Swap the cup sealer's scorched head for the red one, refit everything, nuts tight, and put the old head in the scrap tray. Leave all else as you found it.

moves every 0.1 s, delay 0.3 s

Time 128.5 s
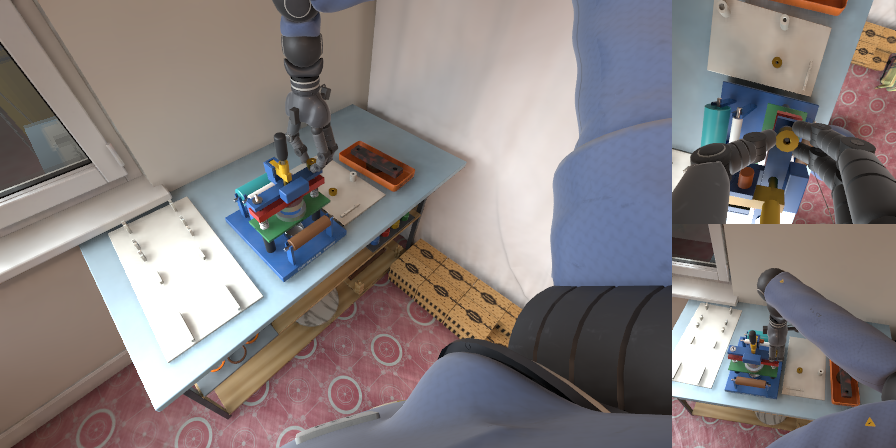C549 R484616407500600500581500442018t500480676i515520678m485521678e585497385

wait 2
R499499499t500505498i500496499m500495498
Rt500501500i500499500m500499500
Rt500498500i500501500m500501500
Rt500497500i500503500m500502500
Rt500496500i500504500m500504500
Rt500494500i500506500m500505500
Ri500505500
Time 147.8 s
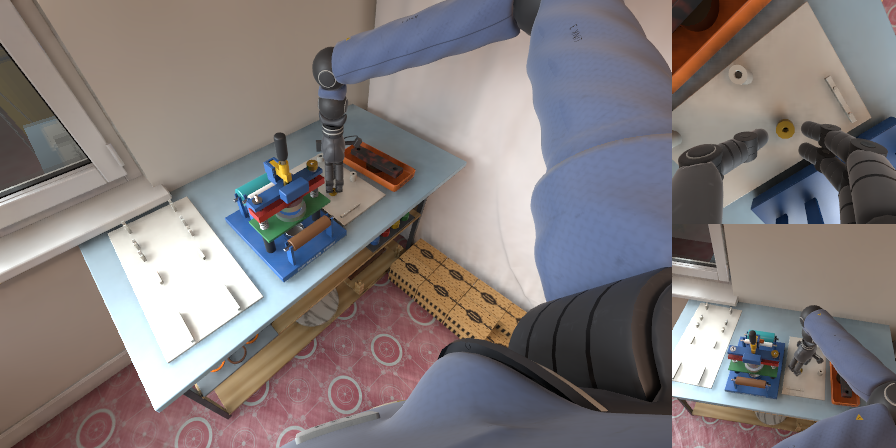C549 R498662438500600500508500400040t500469677i515531678m485530678e585527393

R500514499t500498501i500500501m500501501
R499509499
Rt500496501
R500500498m500501500
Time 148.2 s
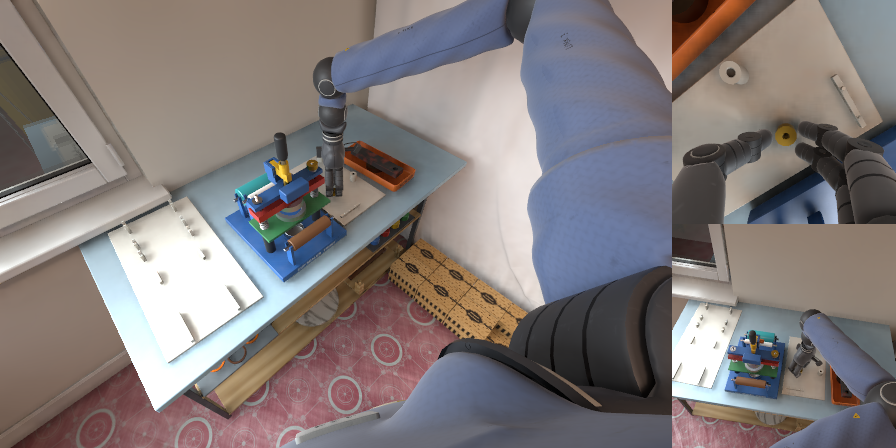C549 R498668438500600500508500400027t500476676i515526677m485525678e584530394

hold
hold
hold
Rt500505500i500495500m500494500
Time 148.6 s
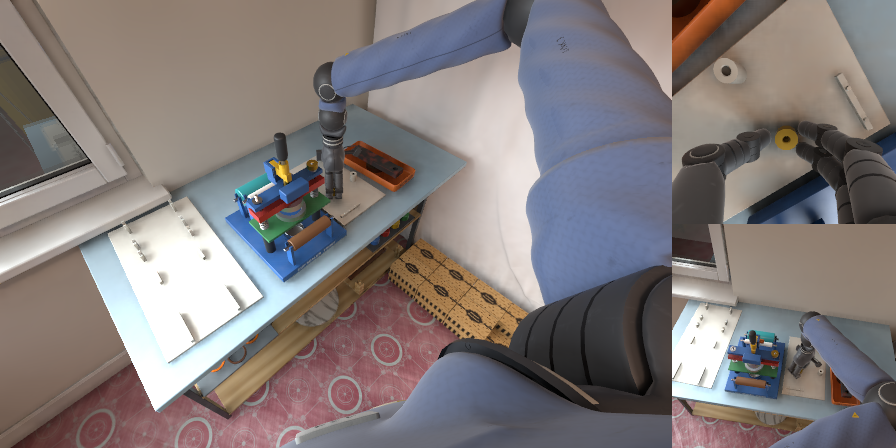C549 R498670438500600500508500400032t500472677i515527678m485527678e584532395

hold
Rt500505500i500494500m500494500
Rt500505500i500494500m500494500
Rt500505500i500494500m500499500
Rt500501499i500494499
Rt500505498i500497498m500495498
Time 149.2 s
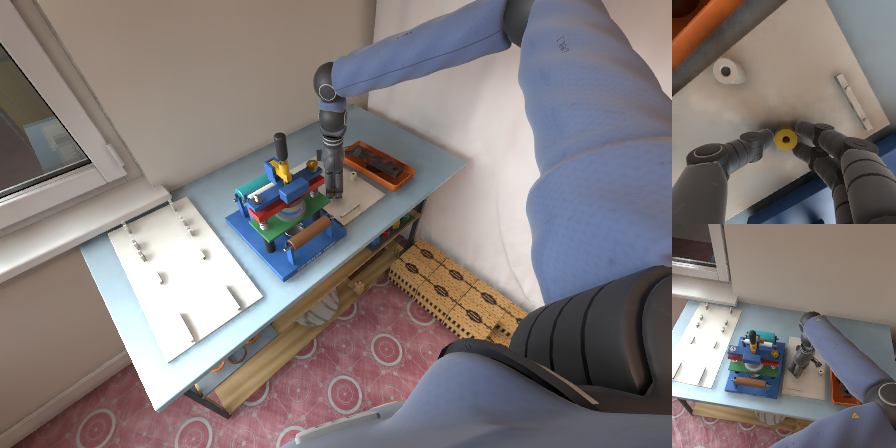C549 R498670438500600500508500400024t500476677i515523678m485522679e584532395

Rt500510496i500494497m500491497
Rt500512496i500493497m500490497
Rt500510497i500495498m500493498
Ri500494498
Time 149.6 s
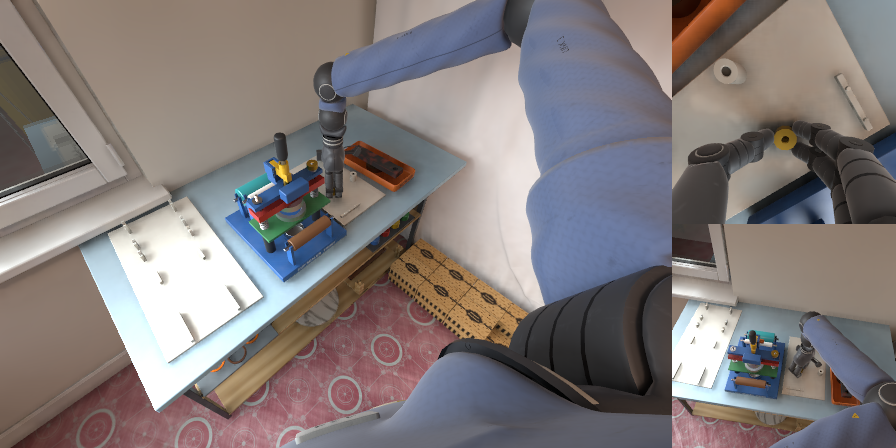C549 R498670438500600500508500400021t500477677i515520678m485521679e584532395

hold
Rm500492497
Rt500510496
Ri500493498
R499495499t500511496
R499489499m500491497
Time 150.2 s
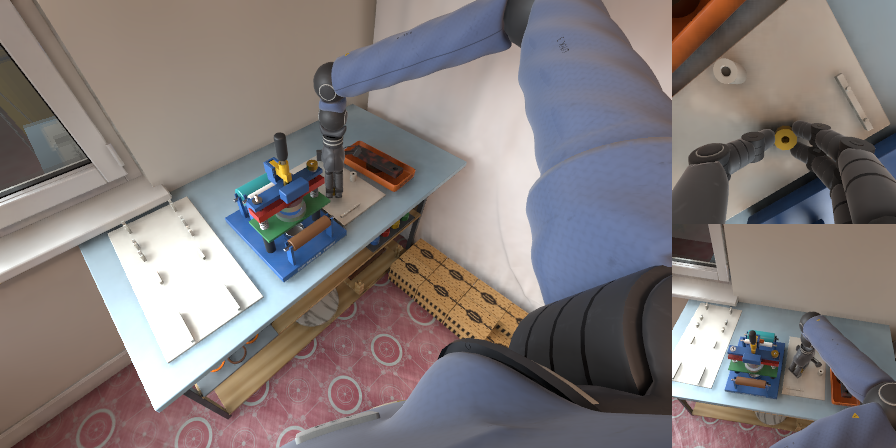C549 R498670438500600500508500400019t500478677i515519678m485519678e584532395

R498479499
R496469500i500492497
R489460501t500512496i500491497m500490497e495480498
R481455500e487477499
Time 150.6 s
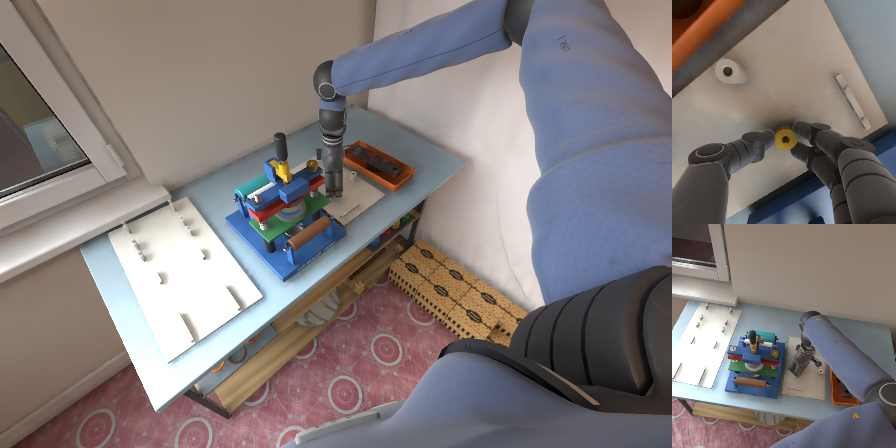C549 R498669438500600500508500400019t500478676i515520678m485520678e584531394

R474452500500501499500e481478500
R472455498e478482501
R469456495500501500500e478480500
R468457492
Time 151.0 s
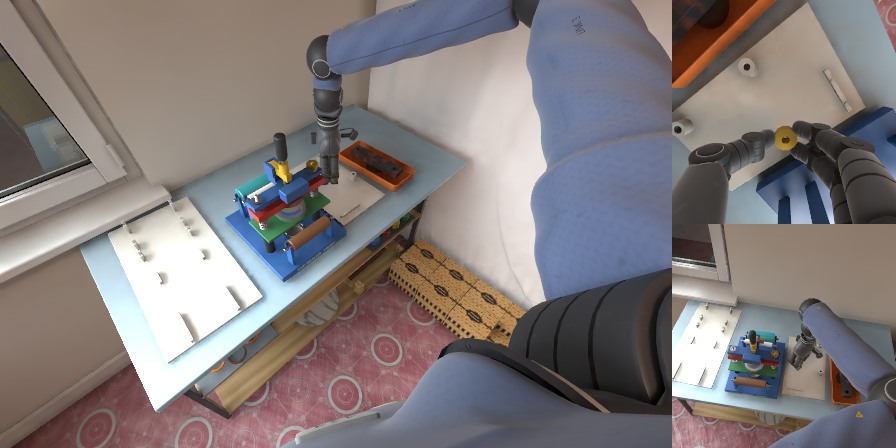C549 R493653438499600501508501400019t500478676i515520678m485520678e582522393

R468459488
R467460485500501500500
R467461481
R467462477e473472494
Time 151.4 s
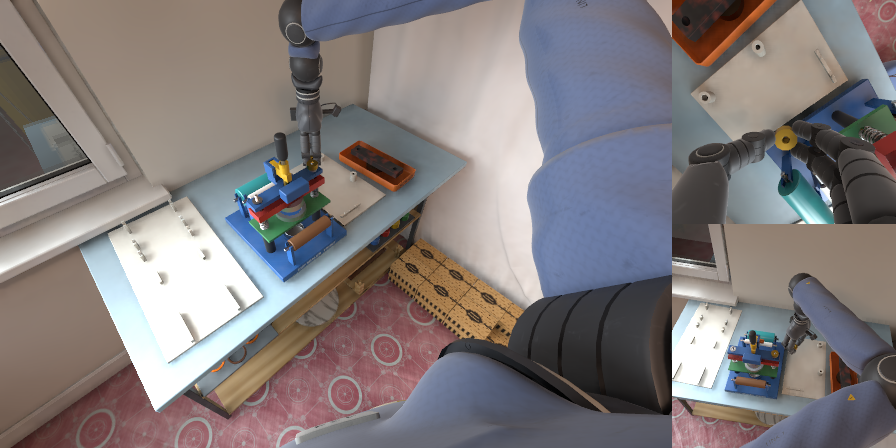C549 R480634437500600501507501400019t500478676i515520678m485520678e574513393

R468465473e472465491
R471466470499501499500e476473492
R473469465e482483494
R476474461500501500500e484478491
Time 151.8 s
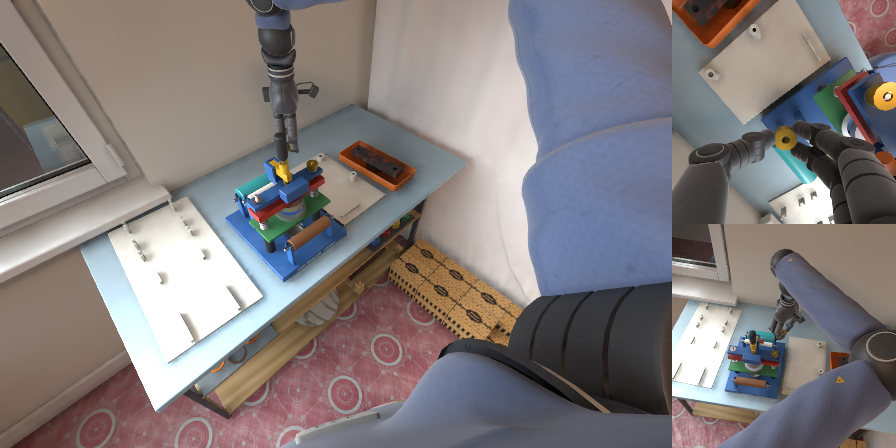C549 R466618430500600501506501400019t500478676i515520678m485520678e565503391

R480479456e486473488
R485484451e491480491
R491492448499501500500e498492496
R497500448e502500500
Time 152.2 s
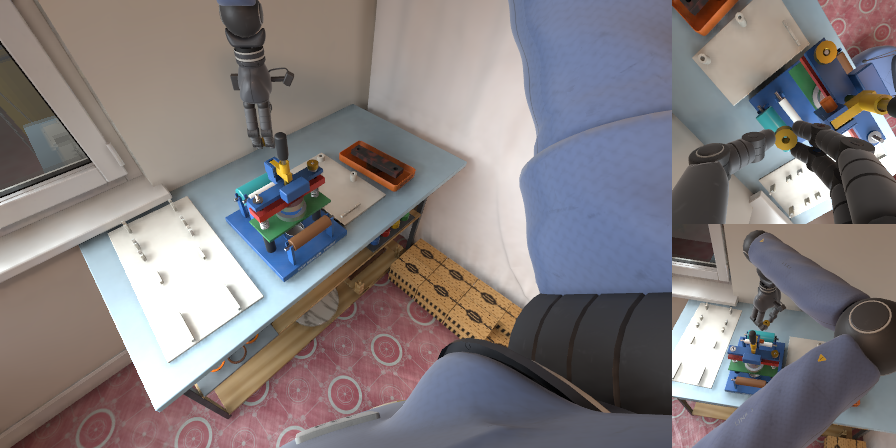C549 R456606418500600500505500400019t500478676i515520678m485520678e557491387

R502506450e503504502
R503507453e503504502
R503506462e502504502
R502504474
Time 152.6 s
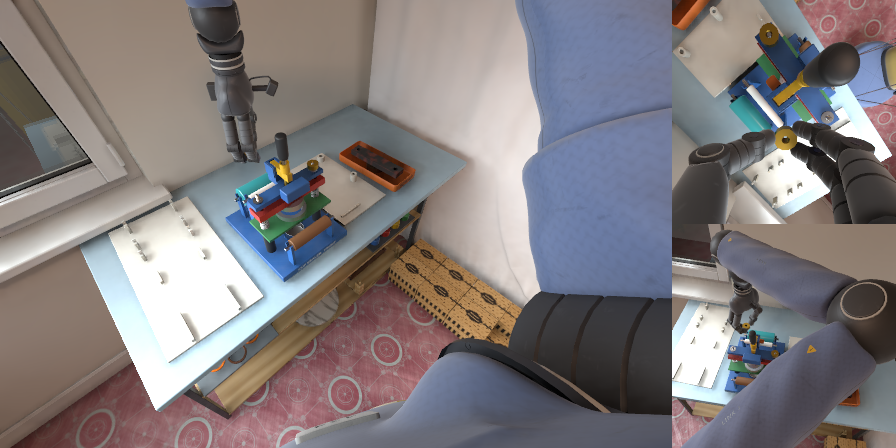C549 R450602395500600501503501400019t500478676i515520678m485520678e555484384

R501502485
hold
hold
R500499499
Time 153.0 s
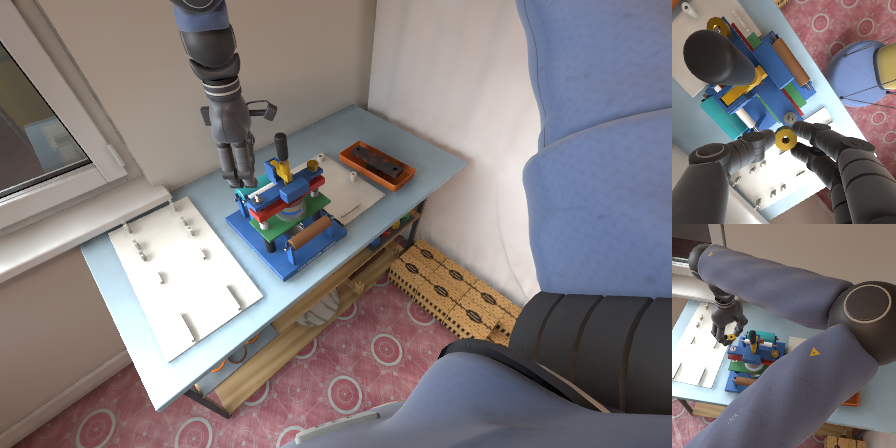C549 R452605379500600501503501400019t500478676i515520678m485520678e555485384

hold
hold
R501501498
R503505499
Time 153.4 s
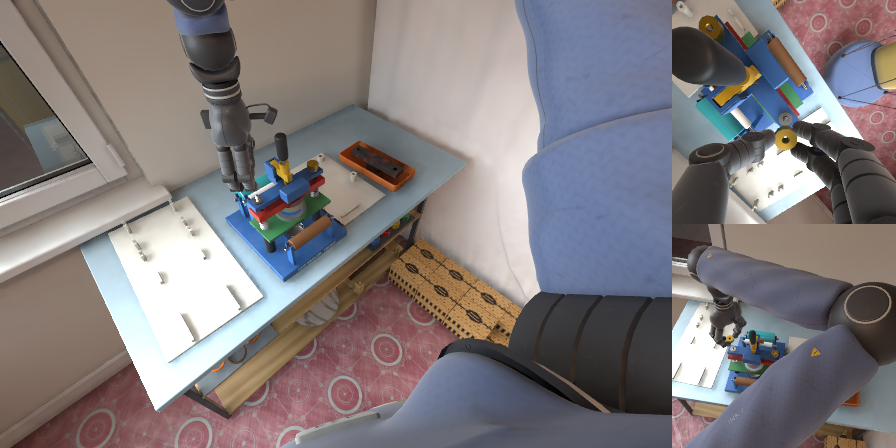C549 R452606378500600500503500400019t500478676i515520678m485520678e555485384

R505509499500501500500
R506511499
R504510499
R502507499
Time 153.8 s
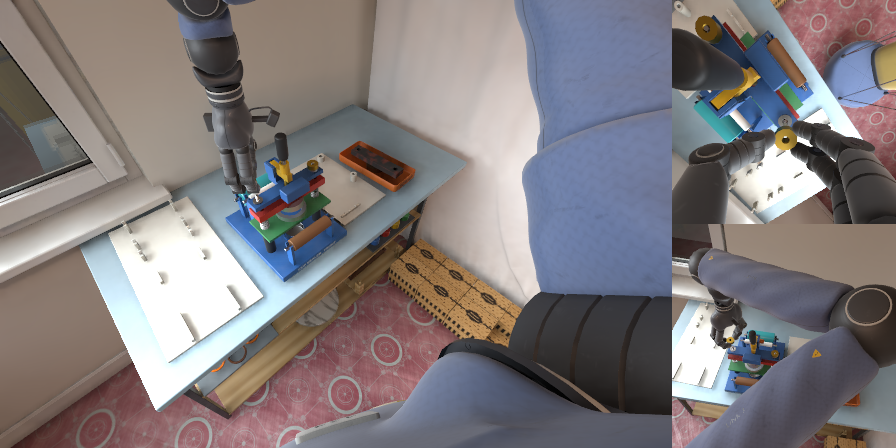C549 R453607378500600500503500400019t500478676i515520678m485520678e556486385

R500503499
hold
hold
hold
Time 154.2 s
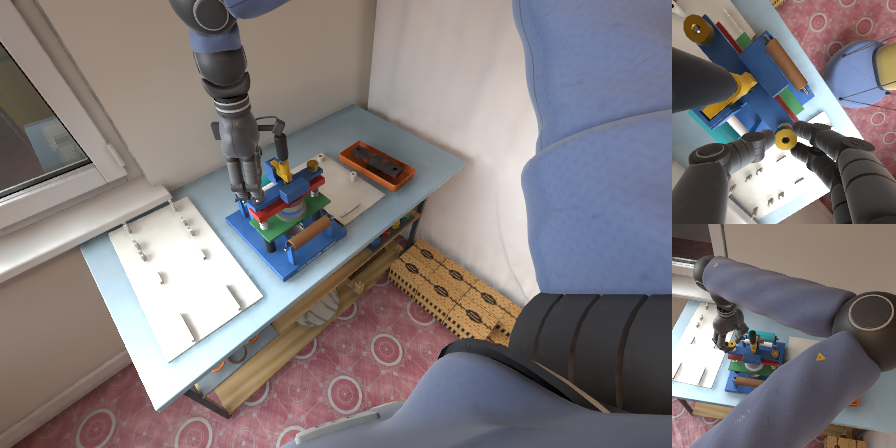C549 R454612378500600500502500400019t500478676i515520678m485520678e557489386

R500500498
R500502498
R499504499
R499504499
R499504499
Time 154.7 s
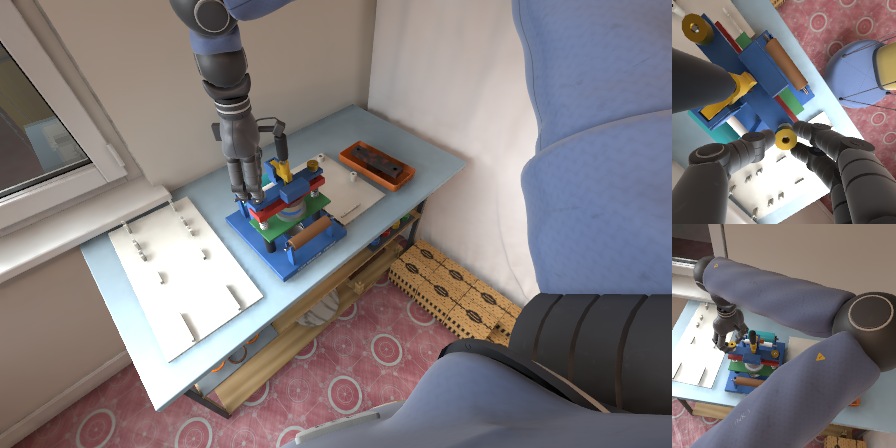C549 R454612377500600500502500400019t500478676i515520678m485520678e557489387

R500504499
R500504498
R500504498e499502501
R500503499
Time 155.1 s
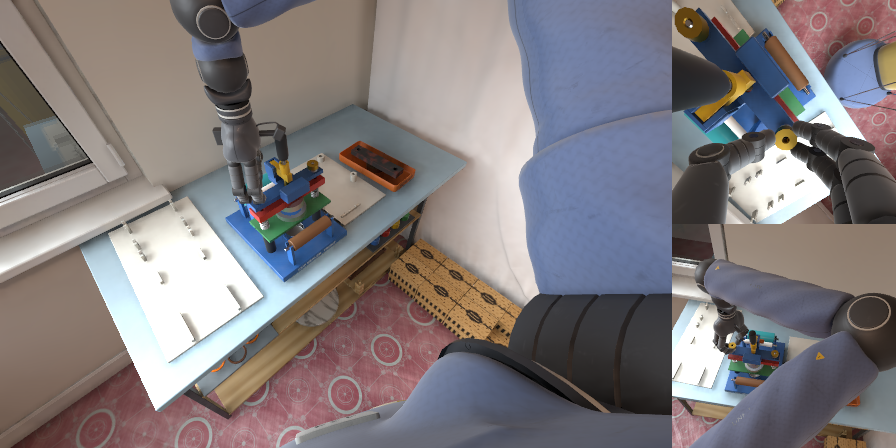C549 R454615378500600500502500400019t500478676i515520678m485520678e556491387

R500498498
R500499499
hold
hold
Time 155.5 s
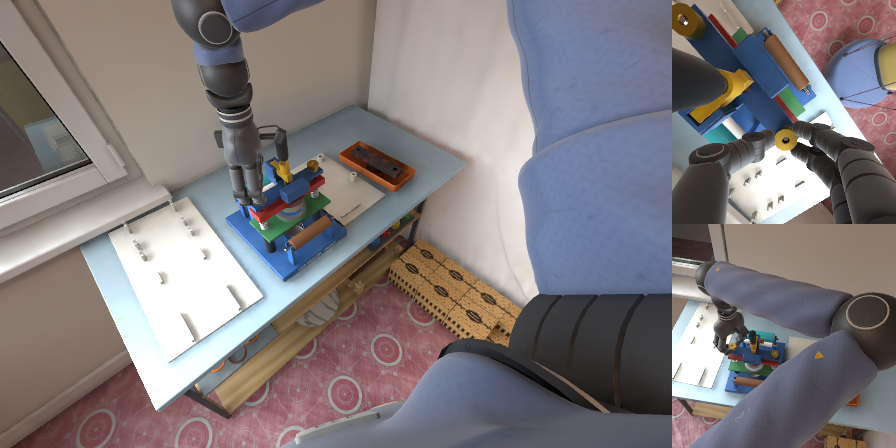C549 R454616378500600500502500400018t500478676i515519678m485519678e556491388

R500499499
hold
Rt500509497i500493498m500491497
Rt500504499i500497499m500496499
Rt500499500i500501500m500501500
Rt500498500i500502500m500502500
Rt500497500i500503500m500503500
Rt500496500i500504500m500504500
Rt500496500i500505500m500506500
hold
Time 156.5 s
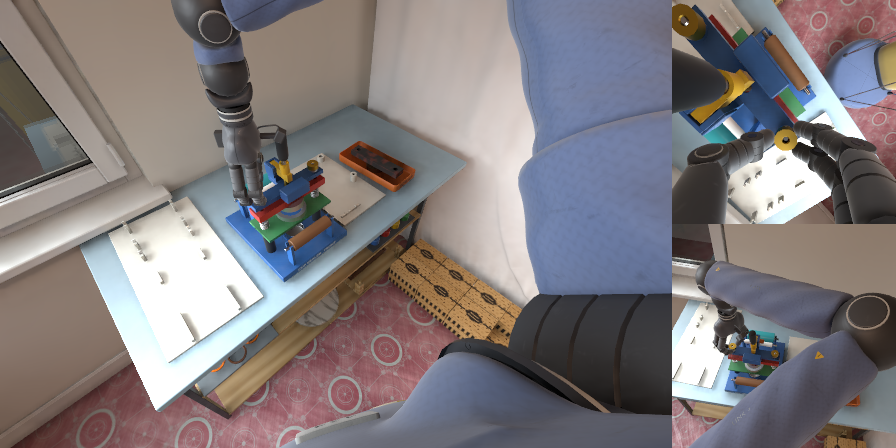C549 R454616378500600500502500400023t500476677i515522678m485522679e556491387

Rm500502500
Rt500499500
hold
hold
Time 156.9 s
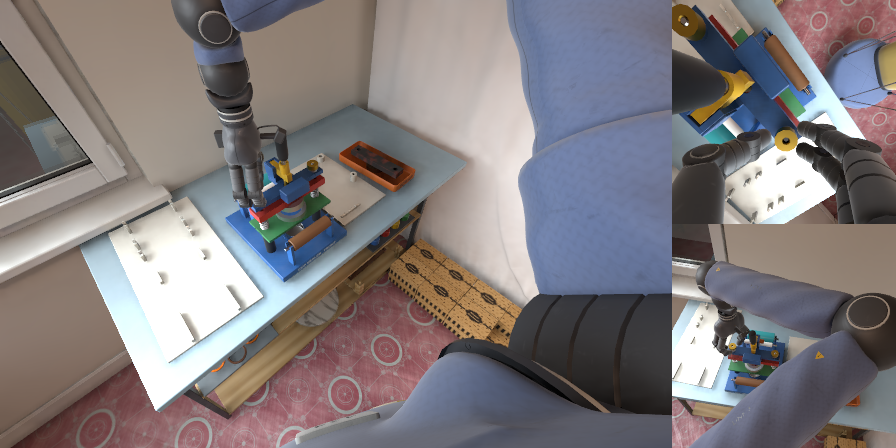C549 R454616378500600500502500400032t500472677i515527678m485527679e556491387

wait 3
R500501498
R500503497500499499500
R500503495
R500501492
R508499489
R518499487
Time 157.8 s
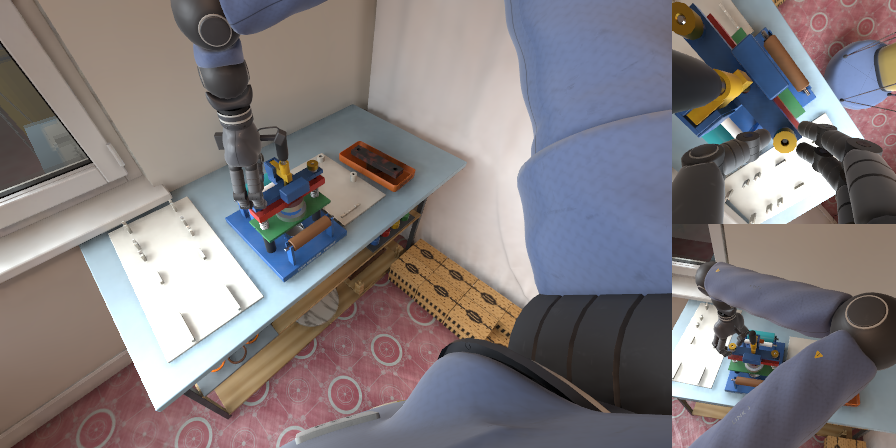C549 R454617377501600500503500400033t500472677i515527678m485527679e555492388

R518499482t500503499
R508499475t500505499
R492498475
R479499480
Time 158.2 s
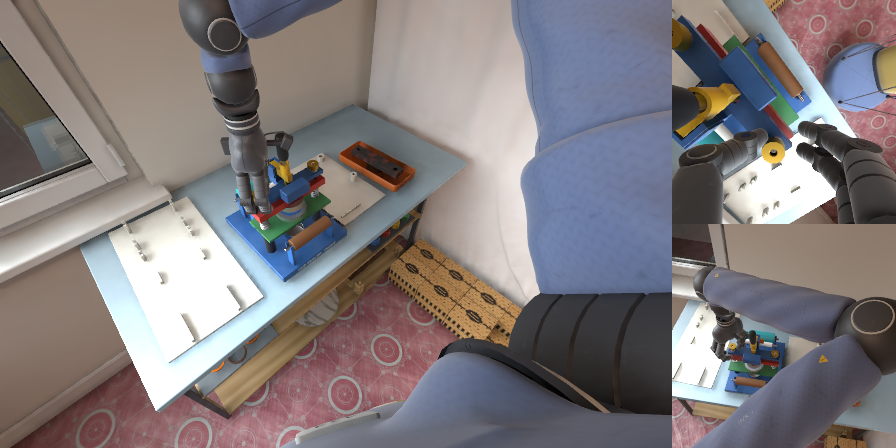C549 R460618373501600500503500400036t500469677i515527678m485527679e558492387

R470499492t500503499e474499501
R468500506
R479501518500499500500t500493502
R493501524t500491503
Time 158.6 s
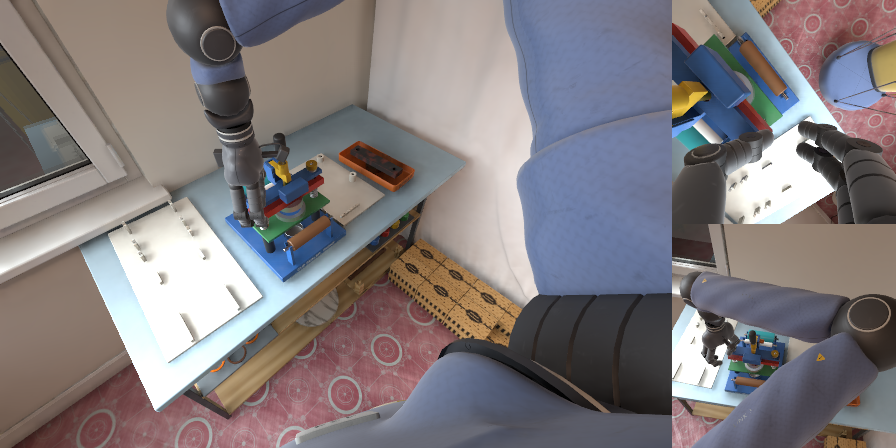C549 R455617364500600500502500400027t500478675i515527678m485527679e554492388

R509499523t500490503
R521498517t500491502
R528499505e529502500
R528499493e526500498
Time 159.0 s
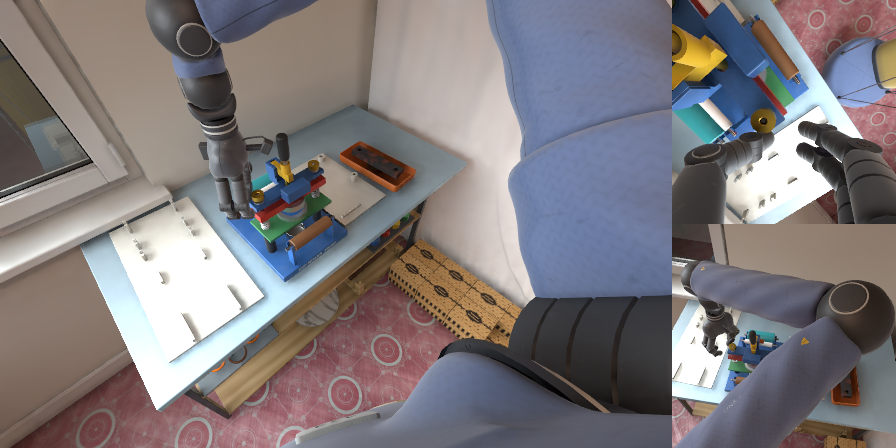C549 R449618372501600500503500400029t500475676i515527678m485527679e549492388

R518498482t500501500e515499498
R506498476t500503500e502499500
R491499477t500504499e488500501
R479500481t500505499e478501502
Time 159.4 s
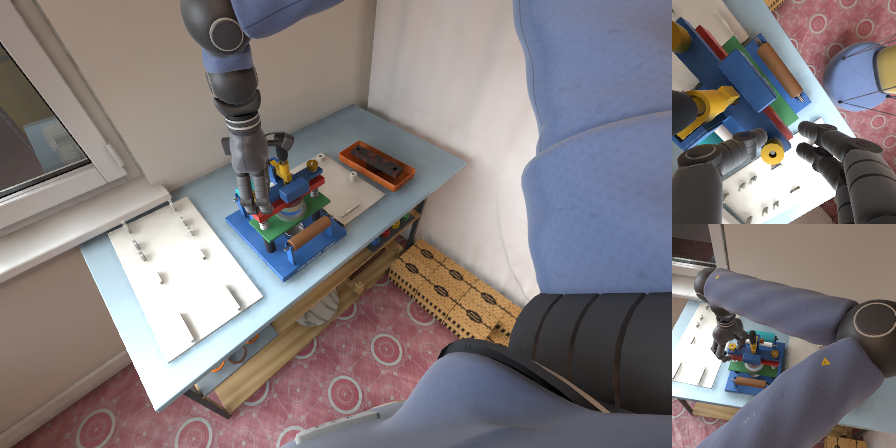C549 R460617373500600500503500400038t500467677i515527678m485527679e558492387

R472500493t500504499e474503502
R469499507e476502502
R479500518t500494502e489504502
R492501524t500491503e502505502
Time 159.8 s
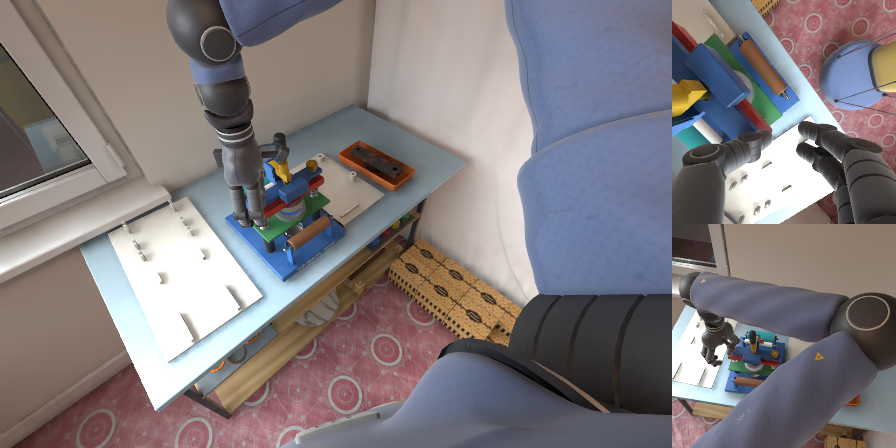C549 R455617364500600501502501400029t500476675i515527678m485527679e554491388

R509500523t500490503e516505502
R521499518t500491502e525504502
R529499506e529503501
R528499493e527502500
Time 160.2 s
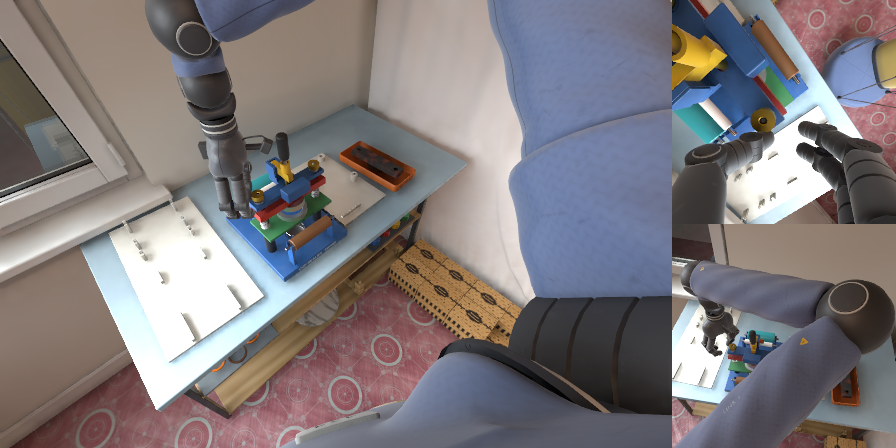C549 R449617372501600500503500400030t500475676i515527678m485527679e549491388

R517498483t500502499
R505499476t500503499
R491499477t500504499
R480499481t500505499
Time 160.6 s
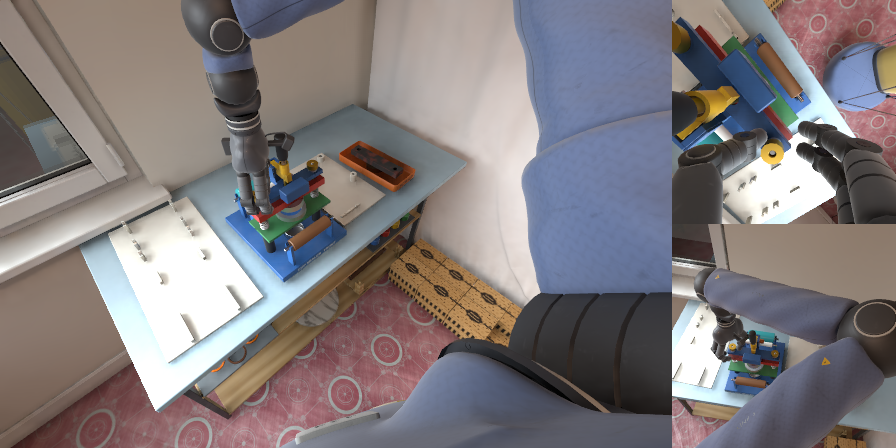C549 R460617373500600500503500400038t500467678i515527678m485527679e558492387

R472499493t500504500
R468499506e476500500
R478500518t500495502
R492500524t500492502
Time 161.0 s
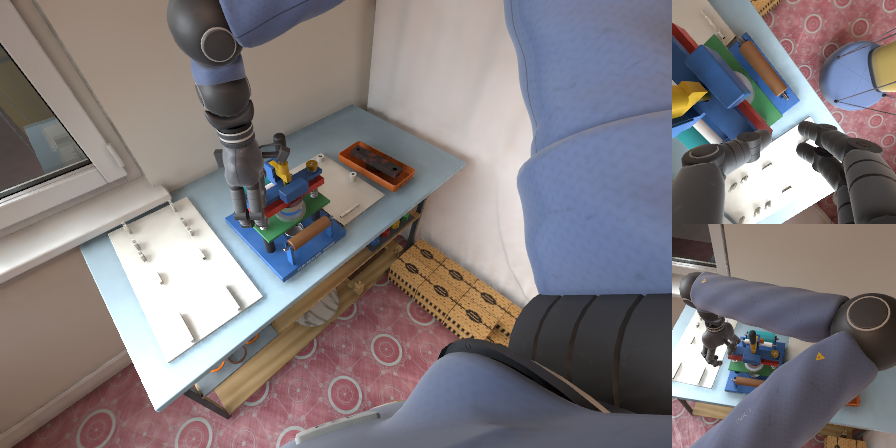C549 R456617364500600501502501400029t500475675i515527678m485527679e554492388

R509500523t500491502
R521499518t500491502
R529499506
R529499493e526501499
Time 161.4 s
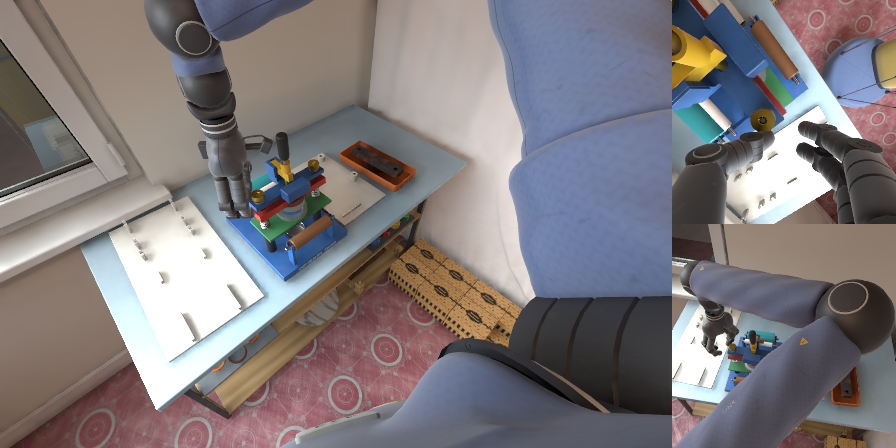C549 R449617372501600500503500400029t500476676i515527678m485527679e549491388

R518499483t500502499e515498499
R505499477t500503499
R490499477t500504499
R479499481t500504499
